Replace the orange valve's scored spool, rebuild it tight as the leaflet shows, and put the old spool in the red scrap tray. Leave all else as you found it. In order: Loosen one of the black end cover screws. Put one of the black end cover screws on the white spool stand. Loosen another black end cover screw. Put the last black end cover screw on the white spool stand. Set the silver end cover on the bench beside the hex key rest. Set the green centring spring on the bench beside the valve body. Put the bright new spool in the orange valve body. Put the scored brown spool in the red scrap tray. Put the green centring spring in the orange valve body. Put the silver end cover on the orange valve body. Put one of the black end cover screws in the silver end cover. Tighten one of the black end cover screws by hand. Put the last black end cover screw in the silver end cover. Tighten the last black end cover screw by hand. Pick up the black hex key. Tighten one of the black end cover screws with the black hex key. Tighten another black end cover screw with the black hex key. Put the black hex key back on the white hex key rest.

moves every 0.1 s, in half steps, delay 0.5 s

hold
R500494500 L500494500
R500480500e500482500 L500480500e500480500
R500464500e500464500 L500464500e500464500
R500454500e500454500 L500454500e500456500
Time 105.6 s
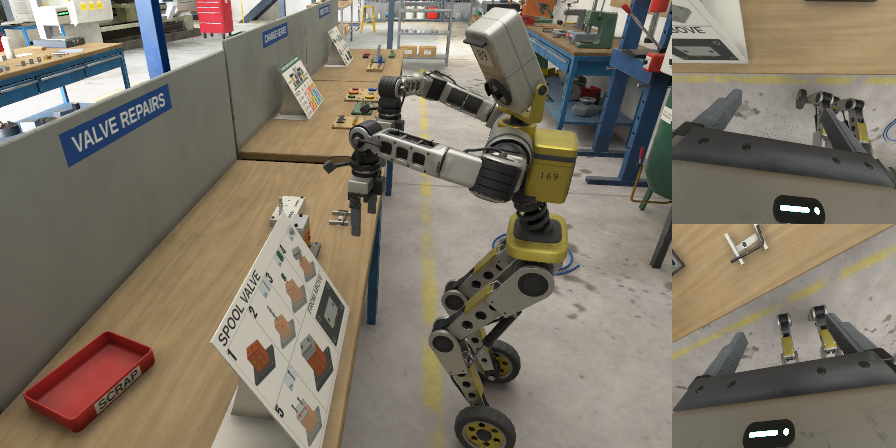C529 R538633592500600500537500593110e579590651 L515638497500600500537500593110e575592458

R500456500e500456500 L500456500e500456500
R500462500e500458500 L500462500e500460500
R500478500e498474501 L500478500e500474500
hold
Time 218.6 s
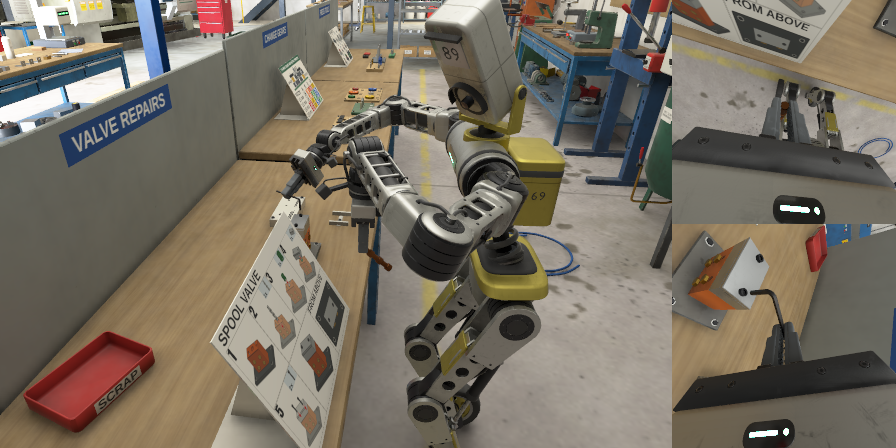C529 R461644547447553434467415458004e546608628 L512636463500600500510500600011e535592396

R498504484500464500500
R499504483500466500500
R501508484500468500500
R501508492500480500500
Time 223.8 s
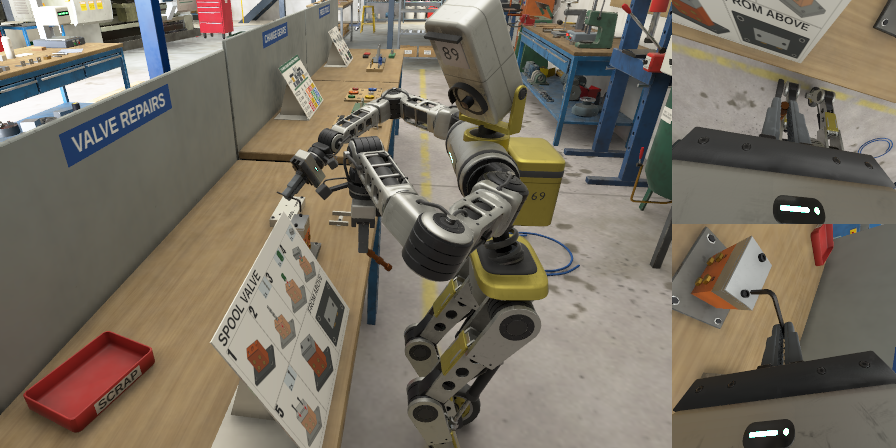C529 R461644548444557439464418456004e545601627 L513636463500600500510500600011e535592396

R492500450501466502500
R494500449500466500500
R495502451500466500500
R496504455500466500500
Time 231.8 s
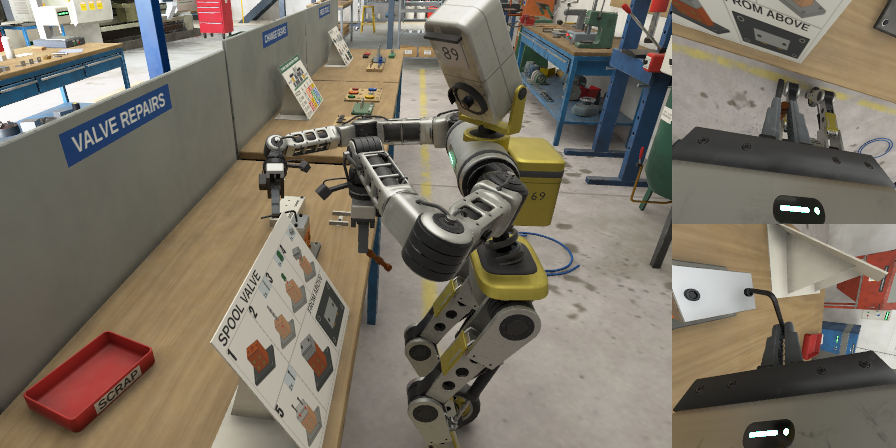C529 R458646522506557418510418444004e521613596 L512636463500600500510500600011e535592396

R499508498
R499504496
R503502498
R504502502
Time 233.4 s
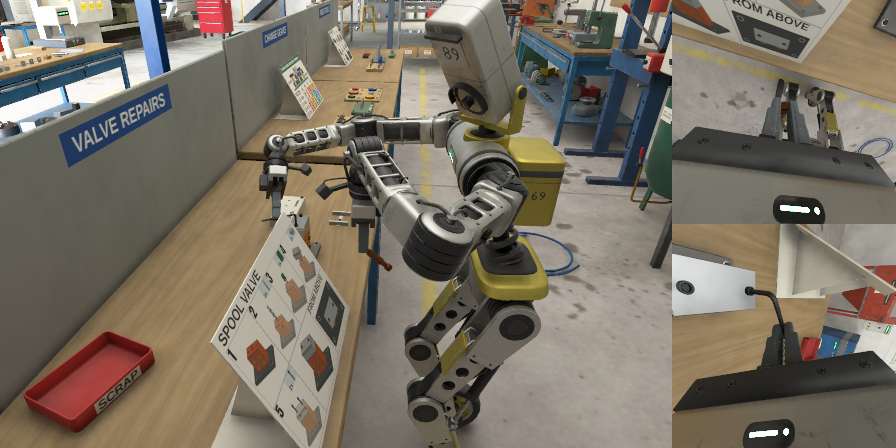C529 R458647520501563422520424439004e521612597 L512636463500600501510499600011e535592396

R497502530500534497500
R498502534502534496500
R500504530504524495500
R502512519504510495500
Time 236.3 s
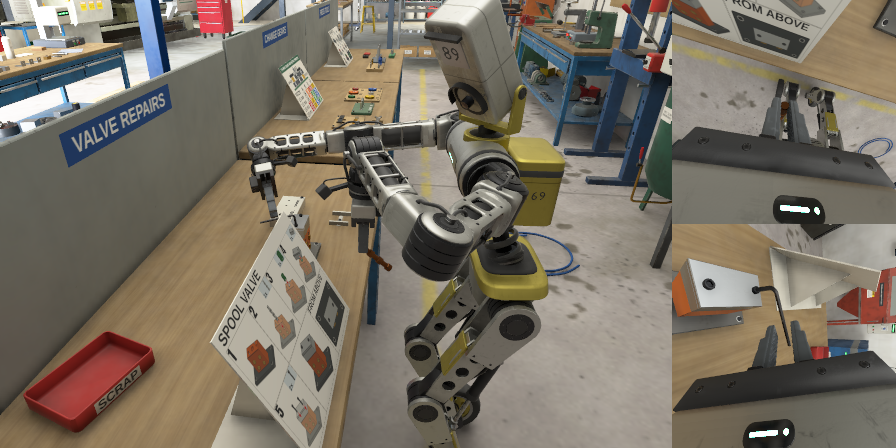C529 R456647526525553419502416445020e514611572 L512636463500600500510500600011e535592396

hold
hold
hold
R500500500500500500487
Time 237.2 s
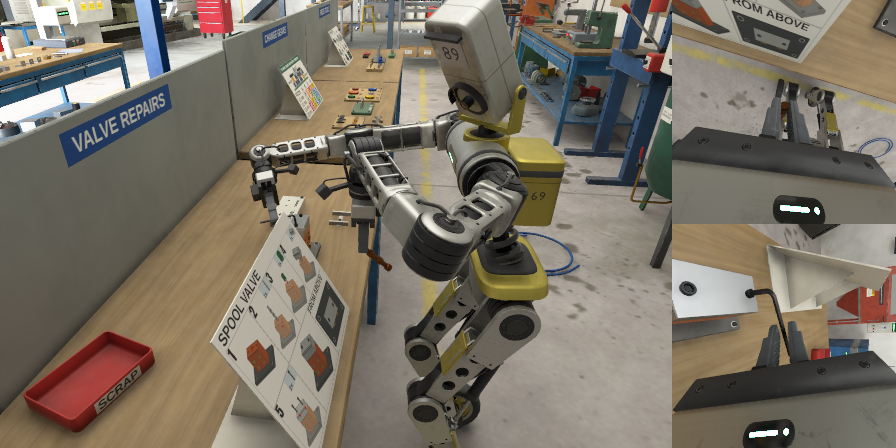C529 R457650520525552418500416446013e515614575 L512636463500600500510500600011e535592396

R501496502493502510500
R504490505487504523500
R501490512490514520500
R498496517497526510500
R496500521500534503500
R498502524500536500500
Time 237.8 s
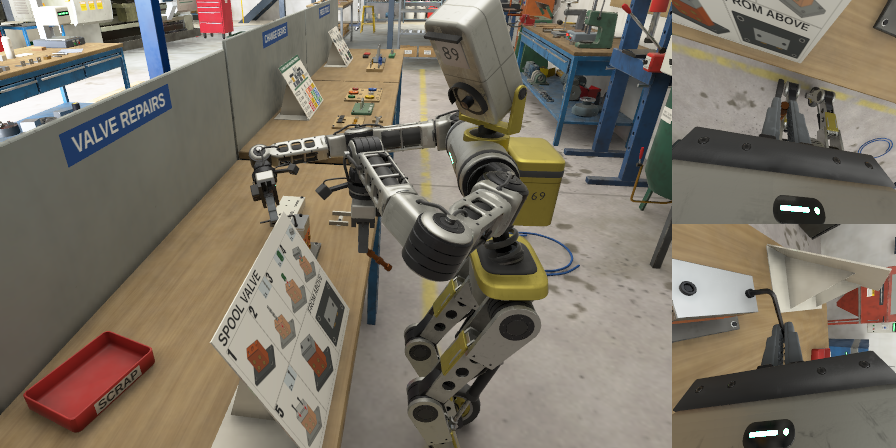C529 R457650520524552418501416446004e515614578 L512636463500600500510500600011e535592396

R499502528500536497500
R500504536499538496500
R502504536501530494500 L501498504
R503504530
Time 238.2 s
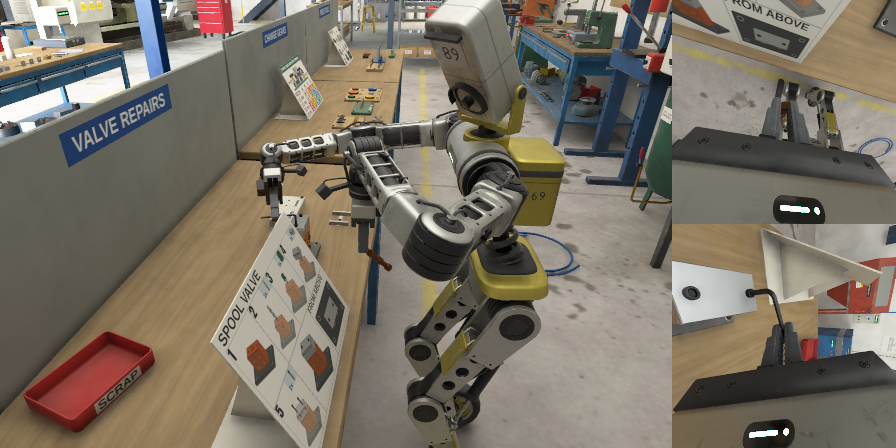C529 R457648523506550414504413450004e522617598 L512636463500600501510499600011e535592396

hold
hold
R502506519502500496500
R502504503504488502500 L501498502
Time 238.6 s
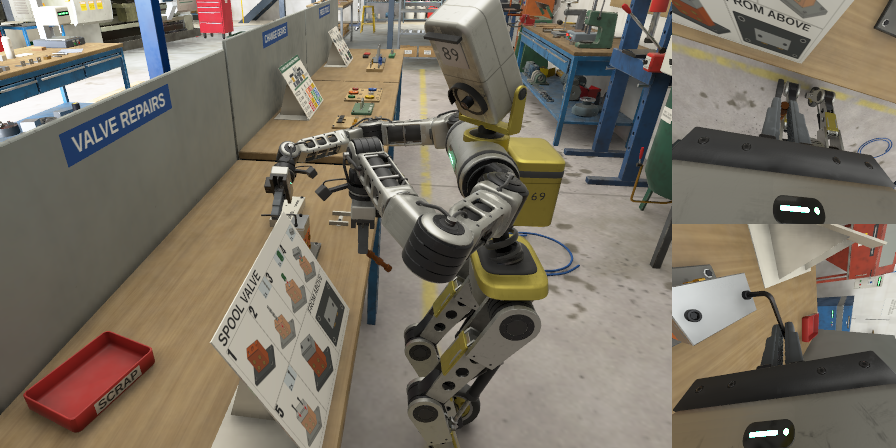C529 R457648525483548414493412452005e529618609 L512636463500600501510499600011e535592396

R501500492503476508500
R502496489502476506500
R501490492501484502500
R502482496
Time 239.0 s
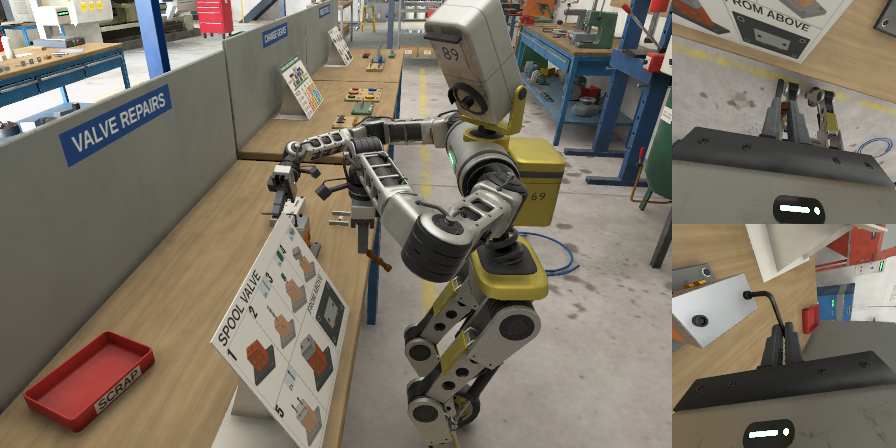C529 R457648525482548414492412452005e529618610 L512636463500600501510499600011e535592396

R502478499501498502500
R500470503505496506500
R504462509511490512500
R521472527521482517500
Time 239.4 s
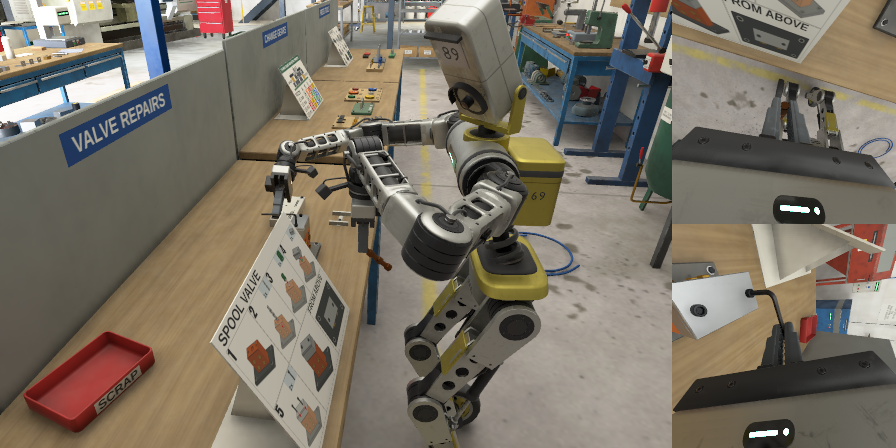C529 R457647524492549413502413450004e526618604 L512636464500600500510500600011e535592396

R539492548528476527500
R557514575535470533500
R570528592542464538500e551468570
R575534601544460542500e559468571
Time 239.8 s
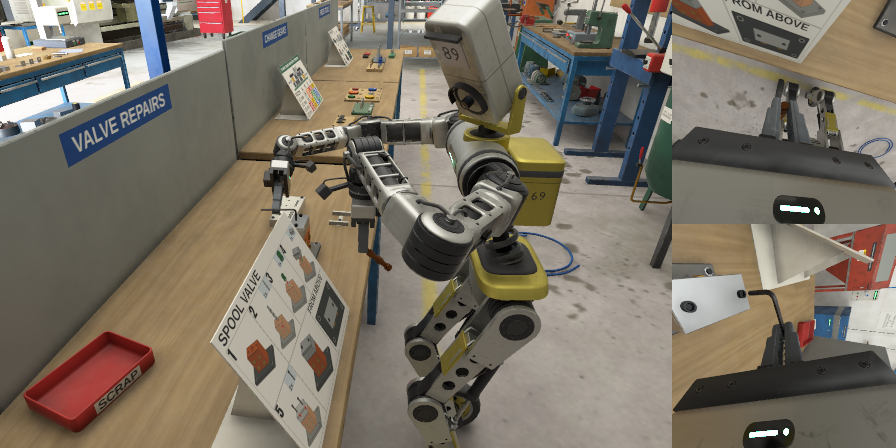C529 R458642524494552415507415448004e525613605 L512636464500600500510500600011e535592396

R576534603547458542500
R576534606547460542500
R576534606546460543500
R573532605547460542500
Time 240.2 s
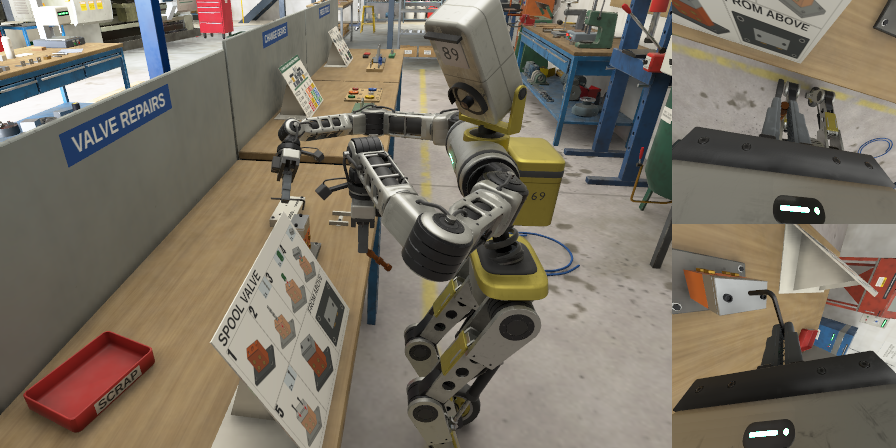C529 R467641536496569428535433434004e532607616 L512636463500600501510499600011e535592396

R570532602547460542500
R564542594546460540500
R556556583543462540500
R536572560538468534500
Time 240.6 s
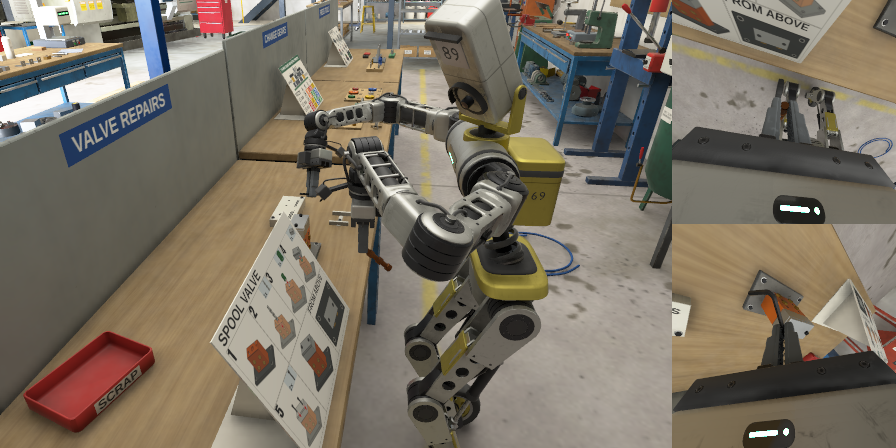C529 R484649558488588454570474433004e550603630 L512636463500600501510499600011e535592396

R521582537532474529500
R508586517524480522500
R500582507519484518500
R497564502513488513500
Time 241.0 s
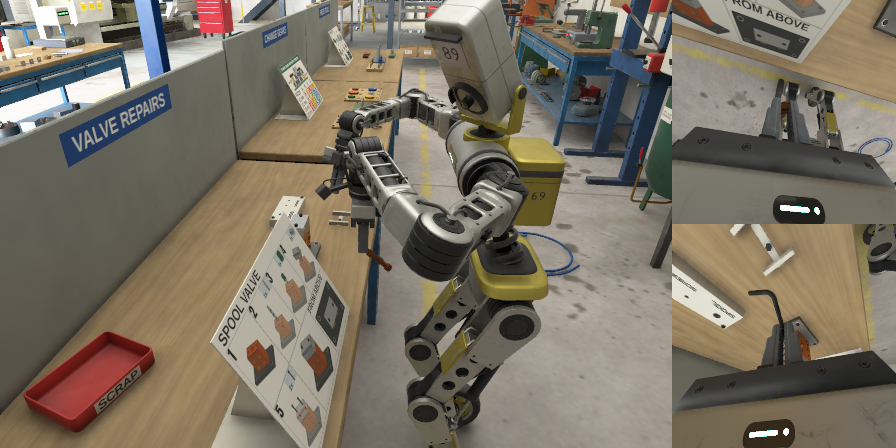C529 R499657579469593480588520457004e572604639 L512636463500600501510499600011e535592396

R497544500509492508500
R500530500
R500524500
hold
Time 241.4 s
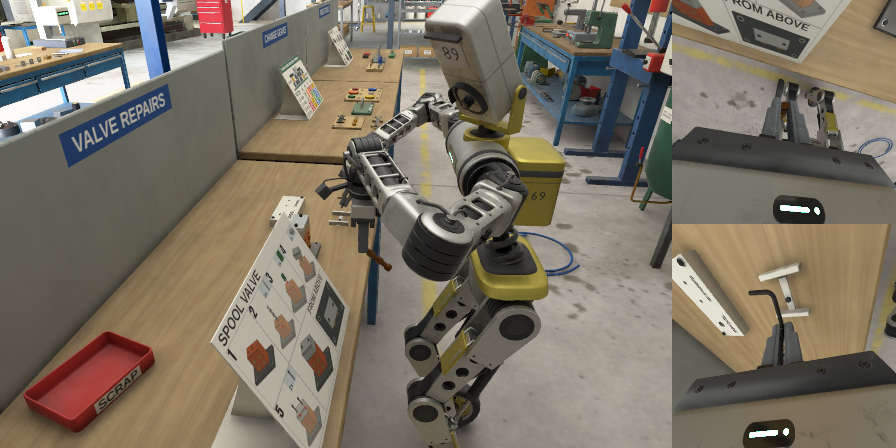C529 R503675586454588493588544480004e577608640 L512636463500600500510500600011e535592396

R501506502500500500500
hold
hold
R501506502499500498510
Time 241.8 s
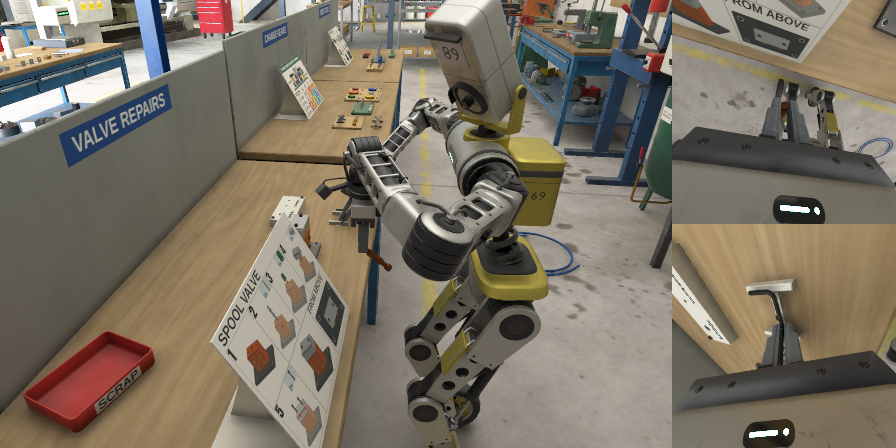C529 R503684586450586495586550487004e575611639 L512636463500600500510500600011e535592396

hold
hold
hold
R503502500
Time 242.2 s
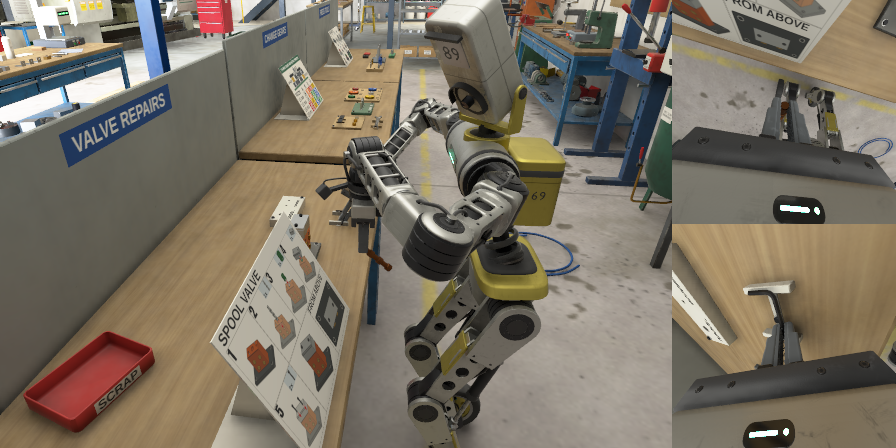C529 R502684586448586496585551487004e575611639 L513636463500600500510500600011e535592396

R511486502
R524464505500498497500
R532440506505484496500
R538430506510466493500
R536430508516448488500
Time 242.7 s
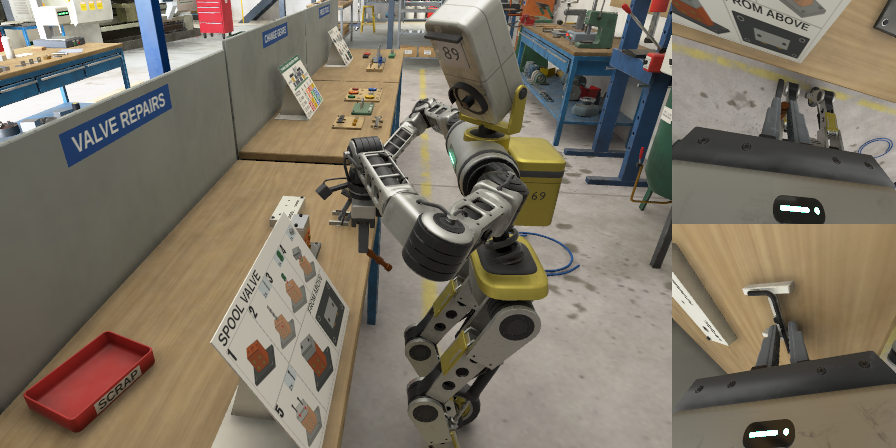C529 R502684586449586495585551487014e575611640 L513636463500600500510500600011e535592396

R530434507521436484500
R527438509521428481500
R528438511521426481500
R530436513521426481500
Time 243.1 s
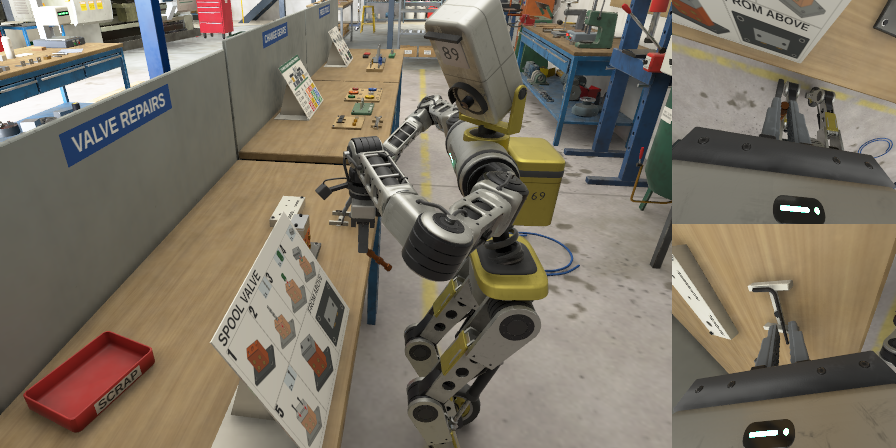C529 R507677587450587494587549492014e581608641 L512636463500600500510500600011e535592396

R530436513522426483500
R530436513522426483500
R529436515523428480500
R527438515521432481500
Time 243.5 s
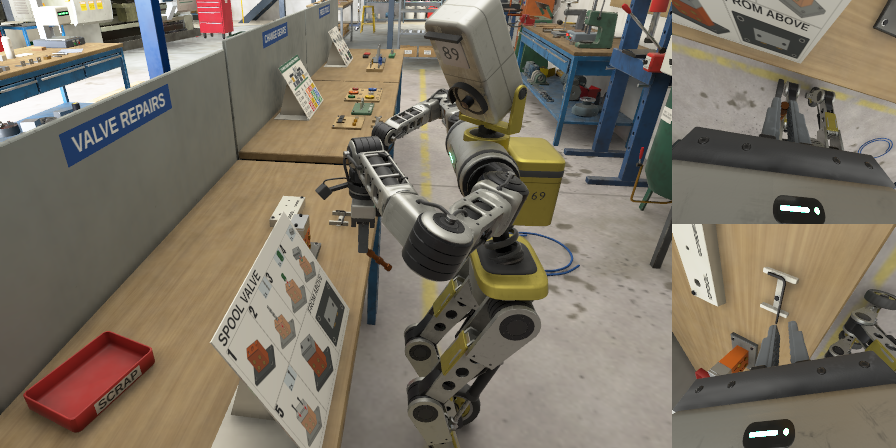C529 R515661589467593486583536544014e590603641 L512636463500600500510500600011e535592396

R524446515519438485500e468482497 Le502500499
R518460511514454489500
R510474507510470493500
R505488504505486494500
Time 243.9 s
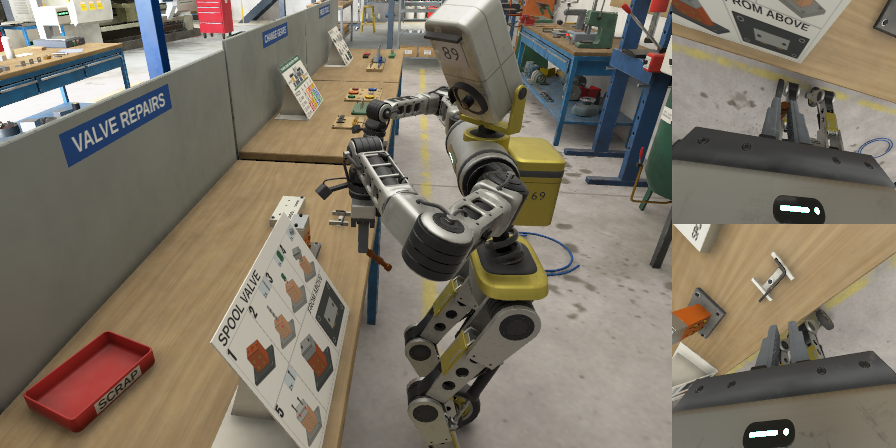C529 R522647592486598489550516585014e585601641 L512636463500600500510500600011e535592396

hold
R500500500500500500500
hold
R500498500
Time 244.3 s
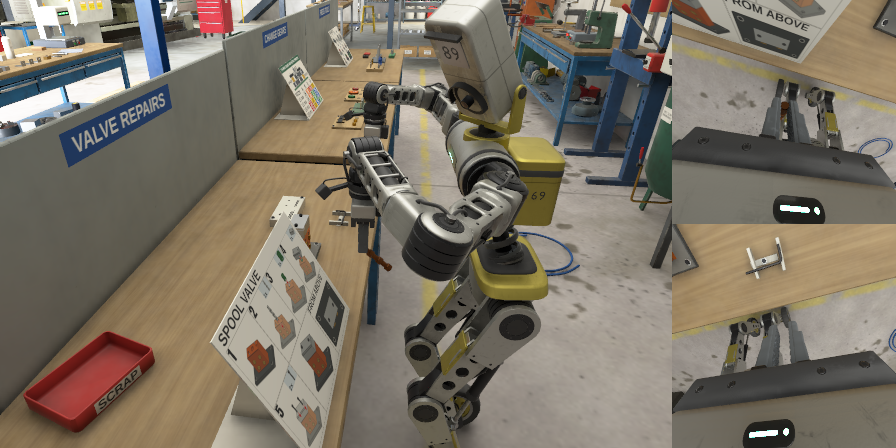C529 R526637594497600498516503599014e581599641 L512636463500600500510500600011e535592396

R500490500e500490500 L500490500e500490500
R500476500e500474500 L500474500e500474500
R500460500e500458500 L500458500e500460500
R500450500e497454500 L500450500e500454500
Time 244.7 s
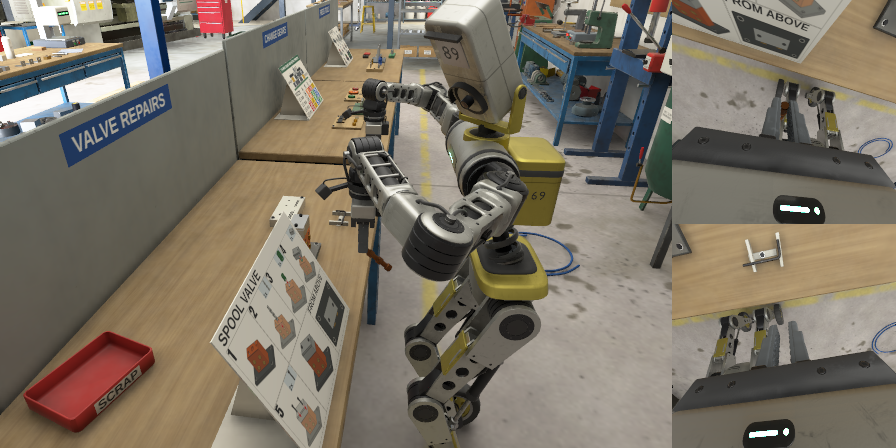C529 R527636595500600499509501600014e580599641 L512636463500600500510500600011e535592396

R500446500e497454500 L500446500e498452501
R500450500e497454500 L500448500e500452500
R500456500e500454500 L500454500e500454500
R500468500e503456500 L500468500e502460499
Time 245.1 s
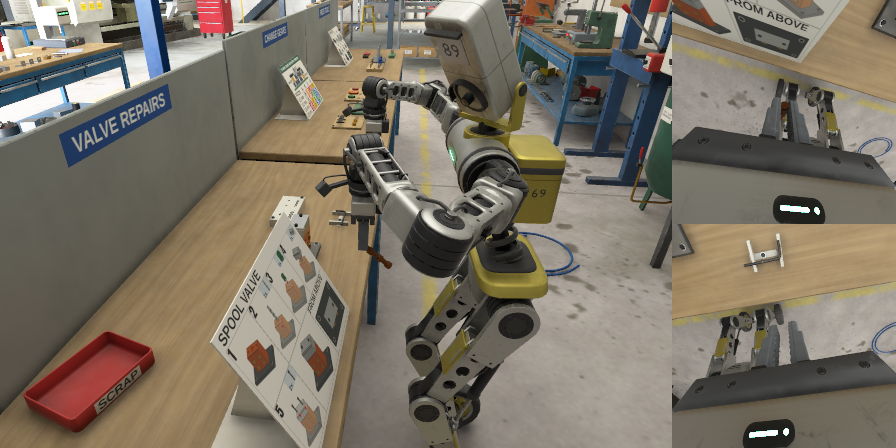C529 R527632595500600499509501600014e580593641 L512632463500600500510500600011e535587396

R500484500e503474500 L500484500e502478496
hold
hold
hold
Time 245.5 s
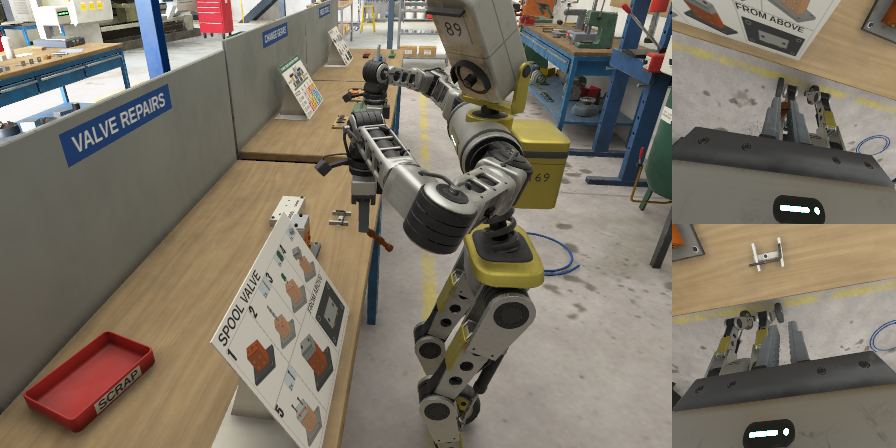C529 R527622595500600499509501600014e579586641 L512622463500600500510500600011e535579396

hold
hold
B508500504
B522500511
